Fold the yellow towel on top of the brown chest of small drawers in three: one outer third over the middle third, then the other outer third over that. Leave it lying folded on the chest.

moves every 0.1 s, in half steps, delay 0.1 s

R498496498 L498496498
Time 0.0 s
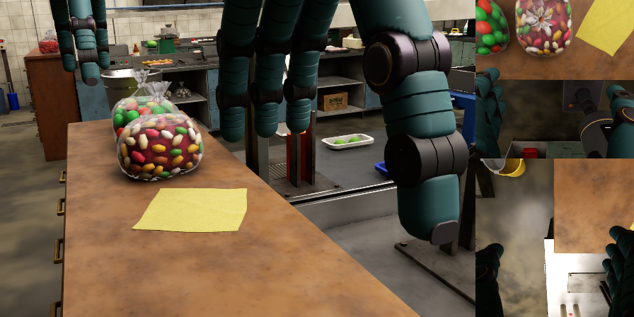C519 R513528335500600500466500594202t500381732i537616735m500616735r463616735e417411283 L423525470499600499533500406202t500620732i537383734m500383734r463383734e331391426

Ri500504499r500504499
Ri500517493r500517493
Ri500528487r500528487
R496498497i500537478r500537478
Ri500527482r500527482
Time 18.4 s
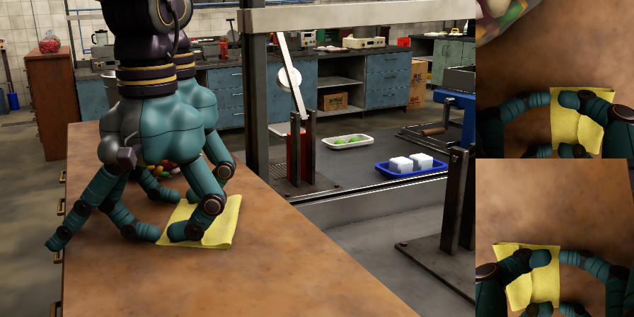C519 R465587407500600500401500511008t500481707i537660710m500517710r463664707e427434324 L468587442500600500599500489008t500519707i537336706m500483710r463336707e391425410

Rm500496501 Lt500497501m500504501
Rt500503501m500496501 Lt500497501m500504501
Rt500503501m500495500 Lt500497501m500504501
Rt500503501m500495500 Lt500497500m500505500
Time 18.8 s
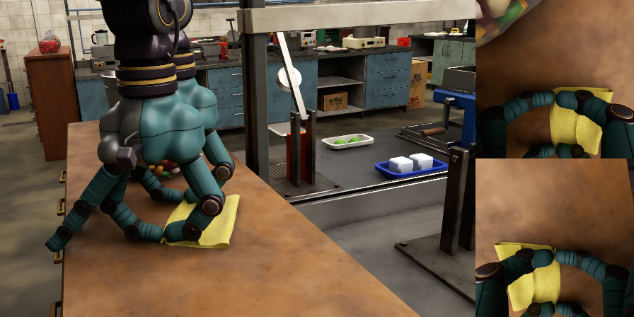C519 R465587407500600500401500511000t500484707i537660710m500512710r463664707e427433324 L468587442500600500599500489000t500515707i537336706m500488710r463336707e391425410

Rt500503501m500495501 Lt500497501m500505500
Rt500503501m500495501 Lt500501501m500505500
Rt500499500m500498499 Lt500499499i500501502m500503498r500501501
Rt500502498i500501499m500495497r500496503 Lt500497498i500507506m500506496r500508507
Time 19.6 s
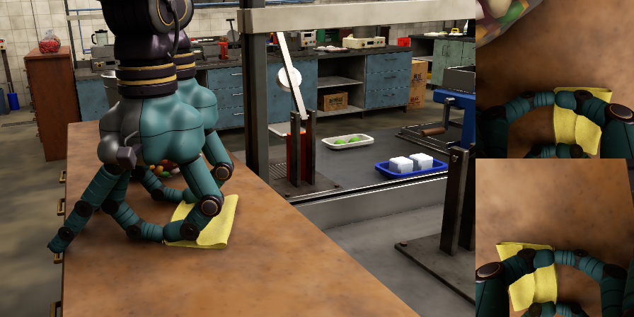C519 R464587407499600500401499511000t500486708i537654715m500509711r463656714e427434324 L468587442499600500599501489000t500515707i537344713m500490710r463344713e391425409

R521464493503500510500i500491506r500490507 L521462495501500510500i500510507r500510507
R521462493502500512500r500489507 L521462495502500512500i500511507r500511507
R515474496i500493504r500492506 L515474494i500511507r500511507
R505490497i500492505r500490506 Li500511506r500511506
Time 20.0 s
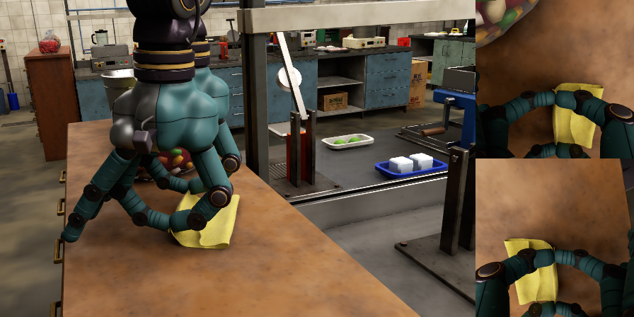C519 R469581407492600501401492510000t500486708i537643723m500509711r463643723e430436320 L472580441492600501599508489000t500515708i537358723m500490710r463358723e394428406

Ri500492504 Li500511506r500510505
Ri500494503r500497502 L498494500i500509505r500508504
Ri500496502r500497501 Li500509504r500508504
Ri500494503 Lr500507503
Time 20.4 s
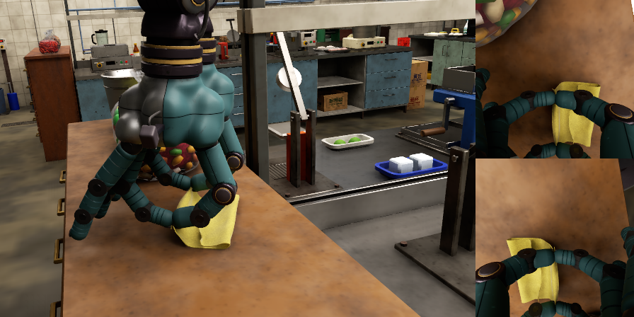C519 R469580406492600501401492511000t500486708i537633728m500509711r463636728e430436320 L472580441491600501599509489000t500515708i537370730m500490710r463369729e394428406

Rr500498501
Rr500496502 Lr500503501
Ri500497501r500495502 Li500501500
Ri500497501r500497501
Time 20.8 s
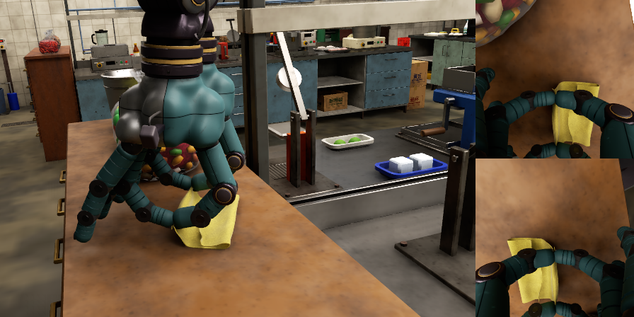C519 R469580406492600501401492511000t500486708i537628731m500509711r463631730e430436320 L472580441491600501599509489000t500515708i537375732m500490710r463376732e394428406

Ri500497501r500497501
Rr500496501
Ri500499500
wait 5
R519486496501500504500 L519486496499500504500
R541476494501500508500 L541476494501500508500
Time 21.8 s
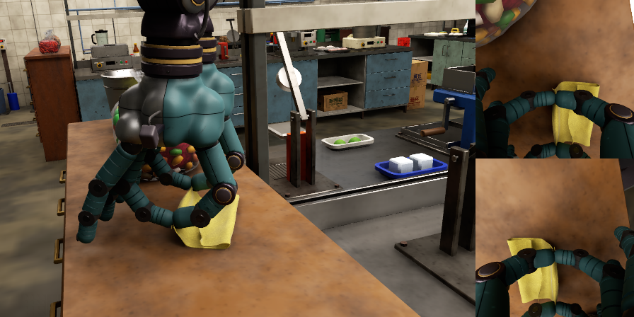C519 R469580406491600501401491511000t500486708i537624732m500509711r463624732e431437319 L472580441491600501599509489000t500515708i537376732m500490710r463376732e395429406

R556480489501500510500 L556480491503500510500
R554496489501500510500 L554496489503500510500
R547508492503502508500 L548508490501500508500
R544512492501502504500 L542512492
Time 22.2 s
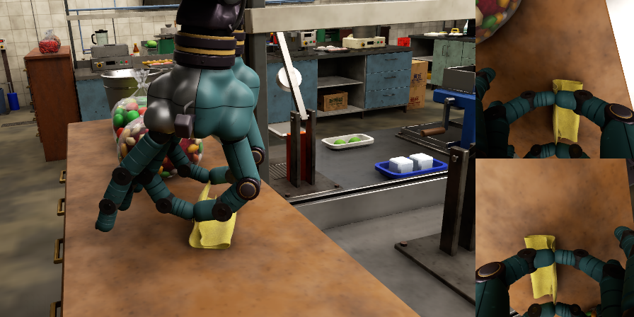C519 R480578405484599501402484510000t500486708i537624732m500509711r463624732e436446319 L483577440484599502598516489000t500515708i537376732m500490710r463376732e404442404

R533512492 L531514494500500500500
R525512495500500500500 L523514495
R515510496 L515510496
R508508497500500498500t500503498 L508508497i500499500r500499500
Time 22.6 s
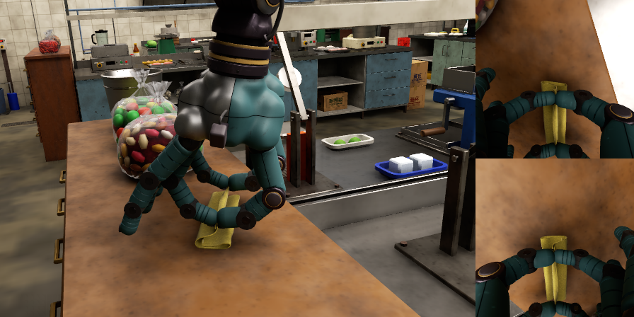C519 R487581404481598502402481511000t500486708i537624732m500509711r463624732e438453321 L490581439482598502598518489000t500515708i537376732m500490710r463376732e408451404

R502502498t500500499i500510495m500498498r500510495 L502502498t500500499i500489495m500502498r500489495
Rt500494500i500526485m500506499r500522488 Lt500505500i500478488m500494500r500474486
Rt500490501i500525485m500511500r500530482 Lt500509500i500470482m500489500r500472483
Rt500491501i500527482m500511500r500523485 Lt500509501i500477485r500479486
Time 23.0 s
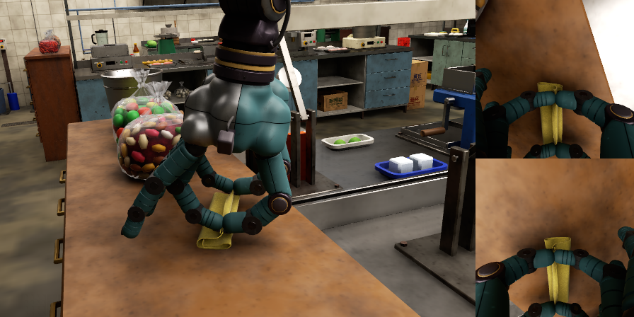C519 R488582404482598502402482511000t500483708i537641723m500512710r463639724e438453321 L491582439482598502598518489001t500517707i537361724m500487710r463358723e408451404

Rt500494500i500519486r500517488 L498496498i500483488r500484487
Rr500511491 Li500489491r500489490
R498496498r500507494 Lt500501500
hold
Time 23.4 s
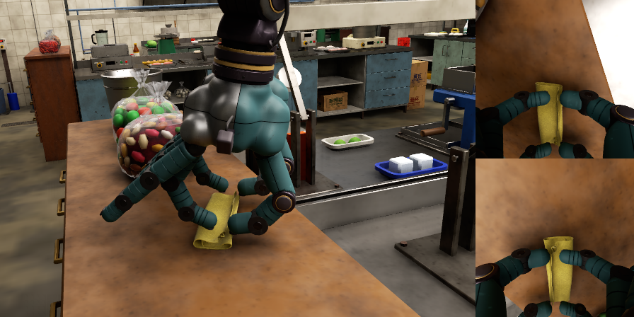C519 R488582404482598502402482511016t500476708i537663707m500521710r463662709e438452321 L491582439483598502598517489017t500524708i537338709m500479710r463338708e408451404

hold
Lr500499500
hold
hold
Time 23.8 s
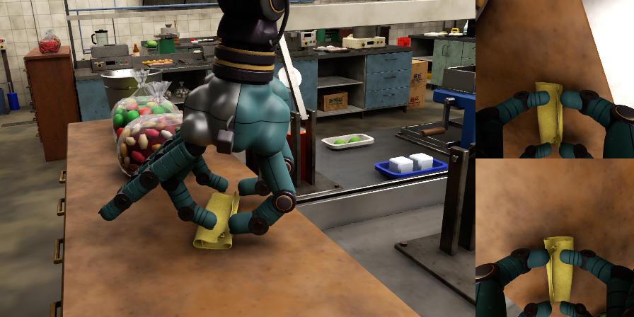C519 R488582404482598502402482511017t500476708i537664707m500521710r463664707e438452321 L491582439483598502598517489017t500524708i537336707m500479710r463335706e408451404

R496482497500500498500 L496482499500500498500
R496466497499500494500t500497500m500503500 L496464499501500494500t500502500m500497500
R493442495499500490500t500492500m500509500 L492442497499500492500t500508500m500491500
R485428492500500488500t500498500m500502500 L486428496499500490500t500502500m500497500
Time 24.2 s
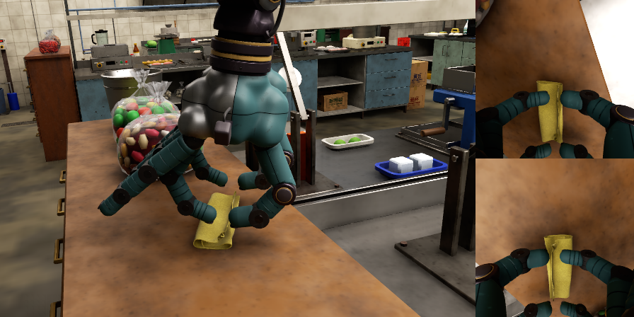C519 R487574404487599502401487511026t500472708i537664707m500526710r463664707e436446319 L491574439487599501599513489026t500528708i537336707m500474710r463336707e405444403

R476412483498500488500t500494500m500505500 L476414497498500488500t500506500m500494500
R463406473498500488500t500491500m500509500 L467404493498500486500t500509500m500491500
R455406463498500486500t500487506m500515508 L457404490498500486500t500513506m500486509
R447412456498500488500t500487512m500514512 L451410487498500488500t500514512m500487512e432418509
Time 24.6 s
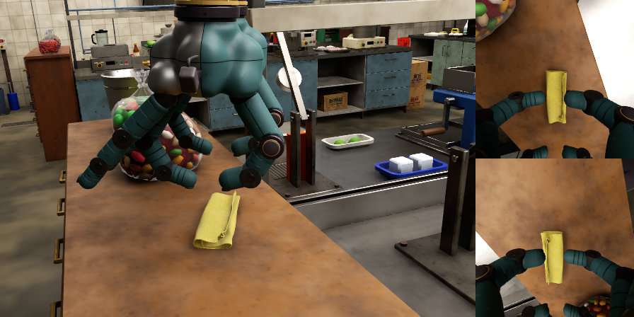C519 R482558399497600501401497511042t500464709i537664707m500534712r463664707e426426311 L485558438497600501599503489042t500536709i537336707m500465713r463336707e391423403

R446422454497500494500 L451422489499500494500e444438509
R450434455 L455434492
R463454463t500495504 L465454493t500505505
R474470472t500498501 L475470493t500501501
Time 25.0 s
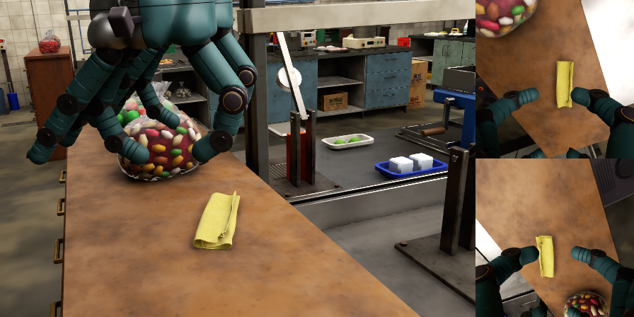C519 R471544390502600501401502511060t500455721i537664707m500543722r463664707e416412301 L476545436502600500599498489061t500546721i537336707m500457722r463336707e378409403

R486486486t500499500 L486484496t500501500
R493494495t500502497 Lt500497497
Rt500502498 L498498500t500498498
Lt500498498
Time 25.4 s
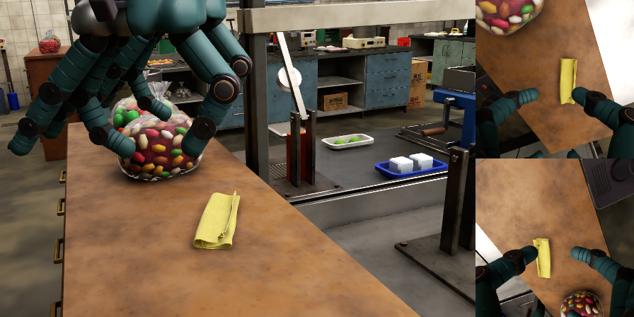C519 R470543389501600500401501511061t500454720i537664707m500543722r463664707e416411300 L475543436500600500599500489061t500546721i537336707m500457722r463336707e377408403

hold
R498496498
R498496498 L496496497
L496496497
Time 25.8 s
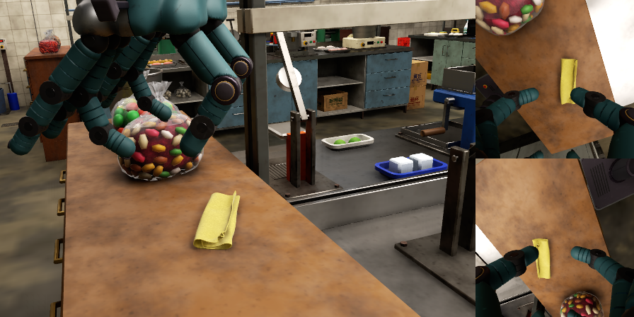C519 R470543389500600500401500511060t500455720i537664707m500543722r463664707e416411300 L474543436500600500599500489059t500545720i537336707m500457722r463336707e378408403

hold
hold
hold
hold
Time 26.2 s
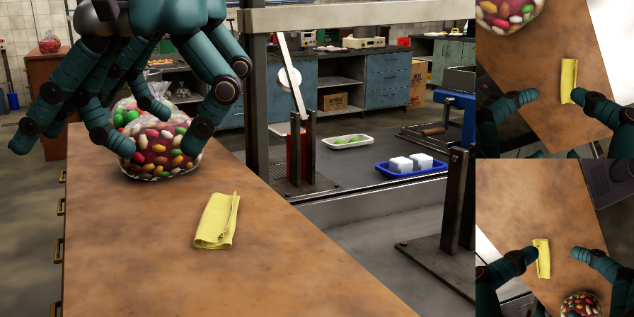C519 R470543389500600500401500511060t500455720i537664707m500543722r463664707e416411300 L474543436500600500599500489059t500545720i537336707m500457722r463336707e377408403

hold
hold
hold
hold
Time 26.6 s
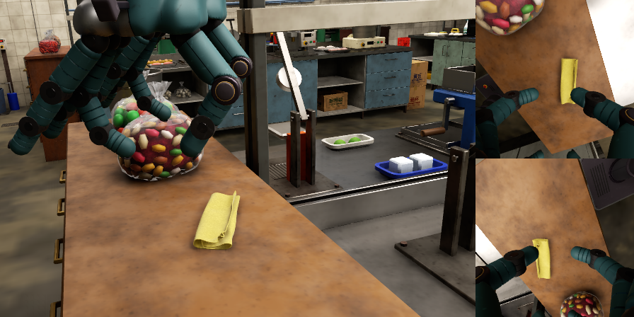C519 R470543389500600500401500511060t500455720i537664707m500543722r463664707e416411300 L474543436500600500599500489059t500545720i537336707m500457722r463336707e377408403

done
